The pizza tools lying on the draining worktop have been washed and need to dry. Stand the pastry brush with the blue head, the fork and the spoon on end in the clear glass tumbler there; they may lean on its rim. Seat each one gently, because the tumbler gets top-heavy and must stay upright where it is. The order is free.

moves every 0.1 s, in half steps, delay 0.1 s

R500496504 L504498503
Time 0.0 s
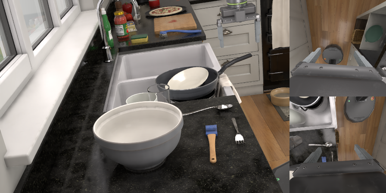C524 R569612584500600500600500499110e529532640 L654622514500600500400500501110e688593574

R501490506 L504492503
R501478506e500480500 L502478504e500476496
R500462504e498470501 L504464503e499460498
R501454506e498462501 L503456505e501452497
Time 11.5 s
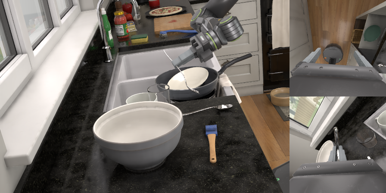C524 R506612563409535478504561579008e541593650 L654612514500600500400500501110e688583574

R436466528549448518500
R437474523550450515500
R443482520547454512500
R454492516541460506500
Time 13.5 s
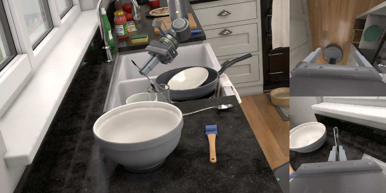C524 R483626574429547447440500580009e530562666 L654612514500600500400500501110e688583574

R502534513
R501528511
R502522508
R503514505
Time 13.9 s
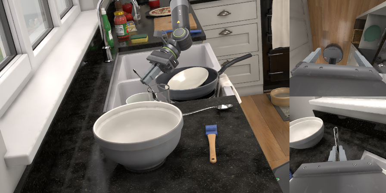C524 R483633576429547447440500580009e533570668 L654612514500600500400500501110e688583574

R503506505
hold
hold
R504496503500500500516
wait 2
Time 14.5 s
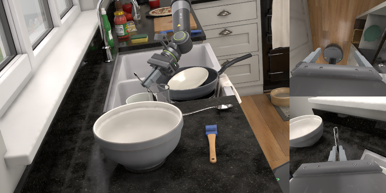C524 R483635576430547446440500580009e534573668 L654612514500600500400500501110e688583574

hold
hold
hold
R503494505
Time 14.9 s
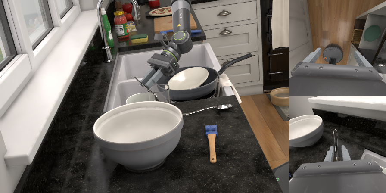C524 R483635576430547447440500580025e534573668 L654612514500600500400500501110e688583574

R515484512
R530472523500502500500
R547462535498506496500
R559458537496516493505
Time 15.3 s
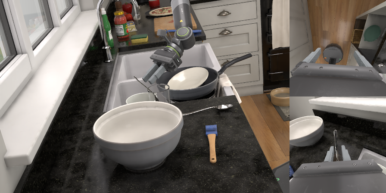C524 R489630580429547448441501581025e532563670 L654612514500600500400500501110e688583574

R570470523494536483500
R580490507494554470511
R581516488500558455500
R580536473506552445515
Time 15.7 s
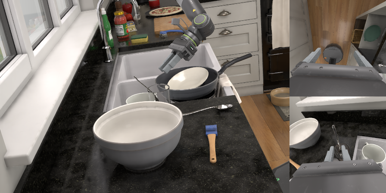C524 R503627583425558468468512594031e531562668 L654612514500600500400500501110e688583574

R577548461510542439500
R575552458512530436500
R568546461514518439500
R557538467513508446500
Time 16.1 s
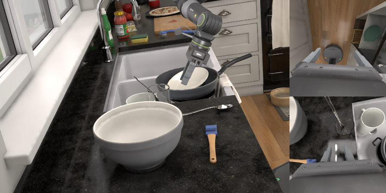C524 R520639573459591495503507600040e535583650 L654612514500600500400500501110e688583574

R545532475510502457500
R535524485506498468500
R518512495503498483500
hold
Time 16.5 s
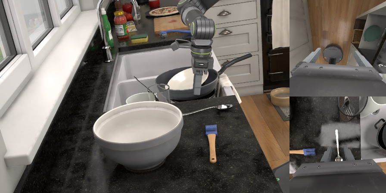C524 R528645569482598500504500600040e537587643 L654612514500600500400500501110e688583574

R502498504
hold
R501500502
R498516501
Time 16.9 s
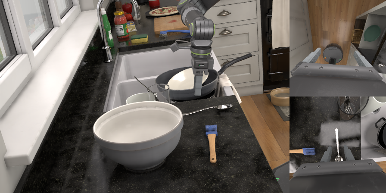C524 R528645569483598500504500600040e537588643 L654612514500600500400500501110e688583574

R497534499
R497548499
R496552500
R496550502
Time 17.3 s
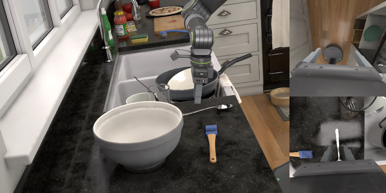C524 R526655569483598501504500600040e542595642 L654612514500600500400500501110e688583574

R499544503
R501532502
R501522502
R501510502
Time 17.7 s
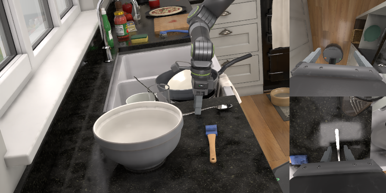C524 R526663568483598500504500600040e546600641 L654612514500600500400500501110e688583574

R502502504
hold
R502496504500500500461
hold
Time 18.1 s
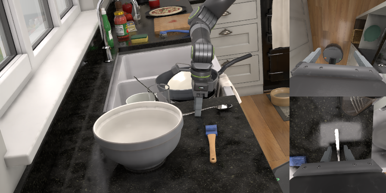C524 R526664569482598500504500600040e546600641 L654612514500600500400500501110e688583574

hold
R503498501
hold
hold
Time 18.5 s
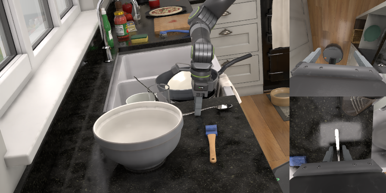C524 R526664569482598501504500600016e546600641 L654612514500600500400500501110e688583574

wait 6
R501498502
hold
hold
R502480504499502503500
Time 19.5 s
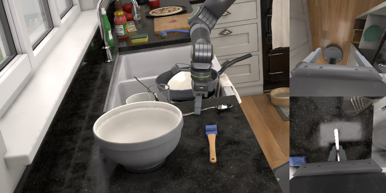C524 R526664568483598501504500600009e546600641 L654612514500600500400500501110e688583574

R505462509499502507500
R512450523498502519500
R519442537498504528500
R520432553497508535500
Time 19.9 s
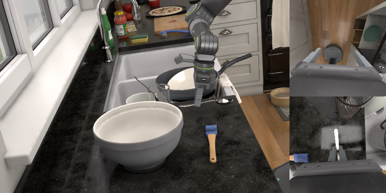C524 R527656572473596500506502600009e544597644 L654612514500600500400500501110e688583574

R514420563497510542500
R499408568498510546500
R478400567499512547500
R452400556502512544500
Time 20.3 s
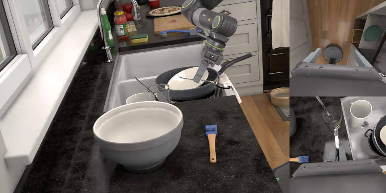C524 R528638585444583500511507599009e541592655 L654612514500600500400500501110e688583574

R430404542505512540500
R412414526506512535500
R403426516507510528500
R397436505506508521500
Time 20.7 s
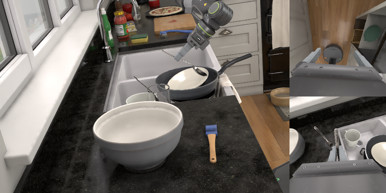C524 R508617593422561509518508598009e530568656 L654612514500600500400500501110e688583574

R395446497507506519500
R397458492509504513500
R402470489509504509500
R414484490508502507500
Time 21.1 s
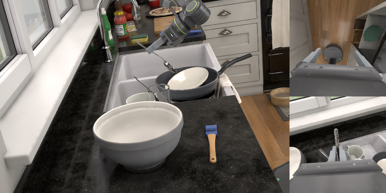C524 R488608591417553516521505598009e527558653 L654612514500600500400500501110e688583574

R430498490506500508500
R452510493505500506500
R471518497504500504500
R488512499
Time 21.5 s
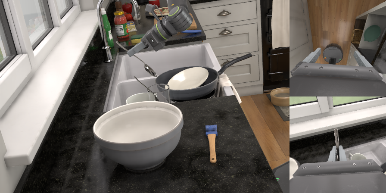C524 R473609588414548520523501597009e528564650 L654612514500600500400500501110e688583574

hold
hold
R504498504
R504500504500500500508
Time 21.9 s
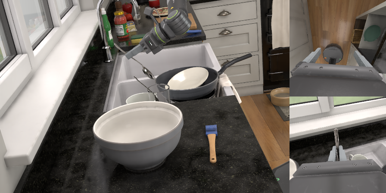C524 R472610588414547519522500598009e529568649 L654612514500600500400500501110e688583574

R508512503
R513528500
R516538501
R519544502498502501500
